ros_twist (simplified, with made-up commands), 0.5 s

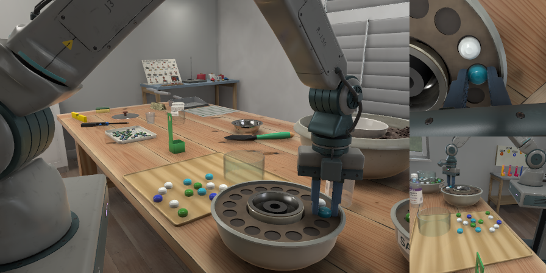R 589 18 96, 0 0 -100, 87 -49 0, 24. Camera 235 -447 398, 23 94 -27, 97 -25 -2

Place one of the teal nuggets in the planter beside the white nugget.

twist: {linear: {x: 0.000, y: -0.002, z: -0.002}, angular: {x: 0.00, y: 0.00, z: -0.02}}
gripper: {position: 0.039}
